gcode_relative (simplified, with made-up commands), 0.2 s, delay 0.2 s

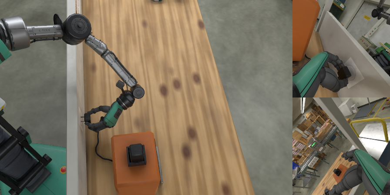R 418 -51 636, 6 94 -33, 95 -16 -27, 96, tips 15 -12 123, 21 106 124, 4 106 125, -13 107 122, -28 104 102. L 289 313 117, -77 -53 -37, -58 81 5, 30, tips 15 -23 124, 23 -68 125, 5 -68 125, -10 -43 56, -22 -42 51. Camera 740 55 1175, -28 39 -88, 79 61 3

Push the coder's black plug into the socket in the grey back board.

T2 G91 G1 X0.0 Y0.0 Z0.0 A0.0 B0.0 C0.0 S15.5
